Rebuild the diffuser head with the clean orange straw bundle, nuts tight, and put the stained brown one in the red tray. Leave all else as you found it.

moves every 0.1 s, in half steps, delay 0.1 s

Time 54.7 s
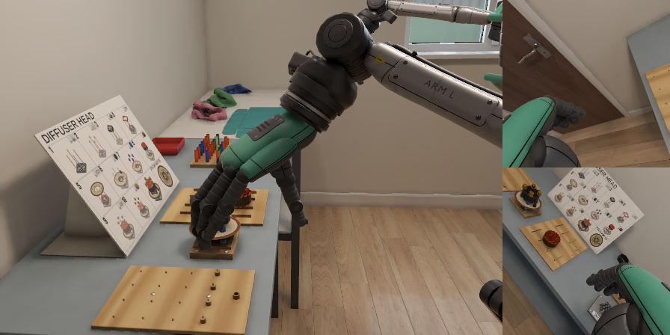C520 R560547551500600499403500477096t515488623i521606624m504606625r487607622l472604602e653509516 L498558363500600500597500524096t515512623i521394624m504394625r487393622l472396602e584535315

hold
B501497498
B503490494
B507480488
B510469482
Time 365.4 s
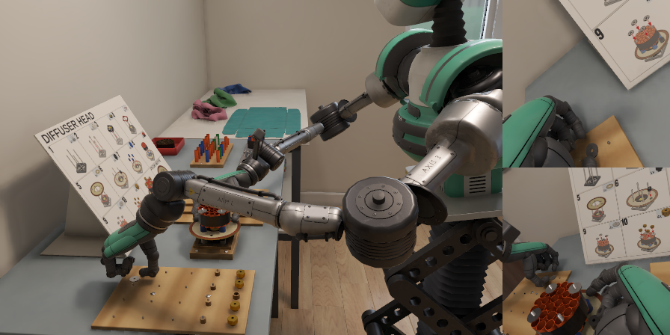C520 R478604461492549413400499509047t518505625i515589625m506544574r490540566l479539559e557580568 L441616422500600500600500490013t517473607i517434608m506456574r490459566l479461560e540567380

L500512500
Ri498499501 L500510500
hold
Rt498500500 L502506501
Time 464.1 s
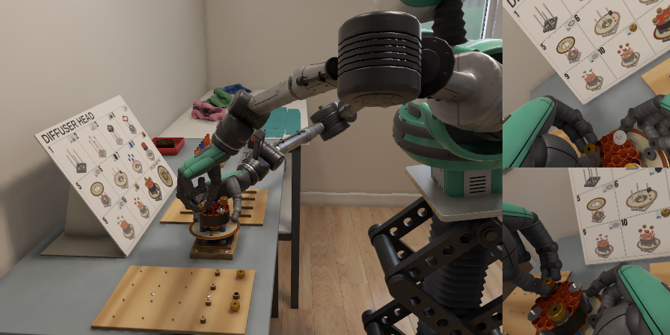C520 R478604461491549413400499509046t519505625i514589626m506544574r490540566l479539559e557579568 L472591451501600499598499482007t517463624i523440625m505442625r490459557l479460552e538516376

Ri499500499 L496498499503584500500t496489496m501506497r499499499l500499500
L493498499504578501500
L494498500504576501500e501552483
L496498499503578500500
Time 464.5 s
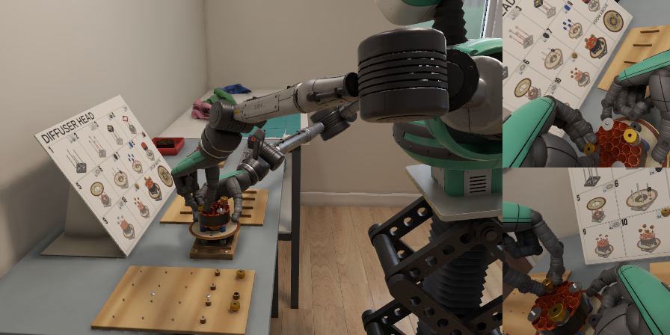C520 R478604461491549413400499509047t518505624i515589625m506544574r490540566l479539559e557579568 L472591451501600499575499434008t516464624i523440625m506442625r490458556l478459551e541520372

L496498499501580498500
L496498502501584498500
Ri499499501 L496500502501598498500
Rt497500500 L497500503501614498500
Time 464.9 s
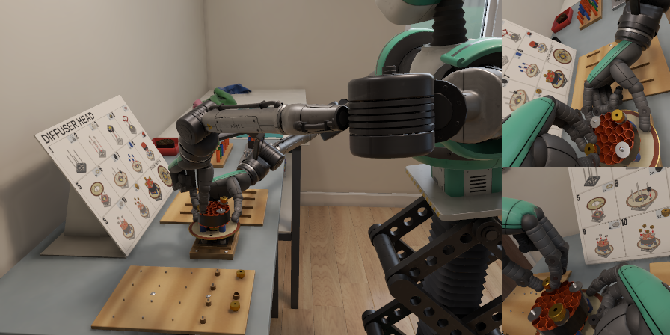C520 R478604461491549413400499509047t518505624i515589625m506544574r490540566l479539559e557579568 L472591450500600499520499402008t515464624i523440625m507442625r490458556l478458551e535533376

L497500503501624498500e439526600
L499500504501626498500
L499500504501626498500e449508635
L499498504500620497500t498491497i500503499m499505497r500499500
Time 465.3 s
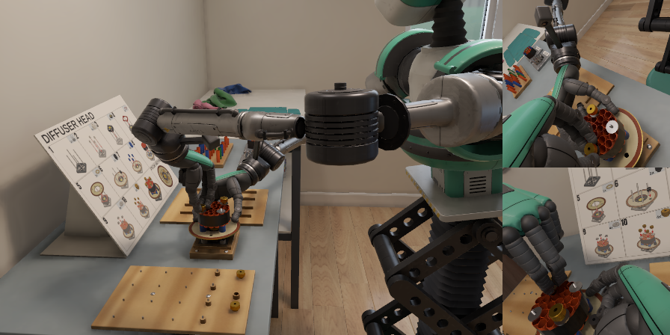C520 R478604461491549413400499510046t518505624i515589626m506544574r490540566l479539559e557580569 L471591450499600500447499416008t515464624i523440625m507442625r490458556l478458551e526536391

L500498503498578499500t499497499i500501500m500502499
Rt498500500 L500498503498522499500t500501500i500499500m500499500r500501500
Ri498500499 L500500497498460499500t500501500r500501500
L500500497498412499500t500501500i500498500m500498500e523494404
